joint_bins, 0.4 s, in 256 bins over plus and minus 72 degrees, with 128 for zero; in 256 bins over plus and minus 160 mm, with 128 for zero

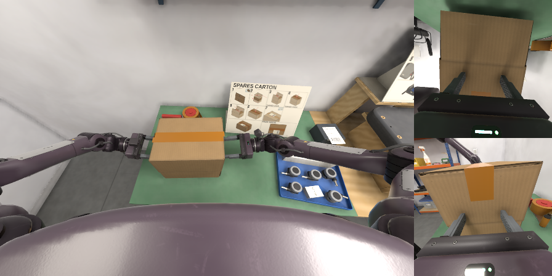R joints 60 57 -106 92 0 47 47, 435 -83 918, 2 98 -21, 100 -1 1, 80. L joints 54 67 -93 79 -23 68 28, 433 231 919, -1 -98 -21, 100 -1 1, 80. Torso joints 793. Base. Head 0 57. Camera 126 1 1490, 54 0 -84, 0 -100 0

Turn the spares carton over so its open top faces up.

132 135 127 137 130 123 114 185 127 136 131 140 136 122 119 185 128 128 128 128 128 128
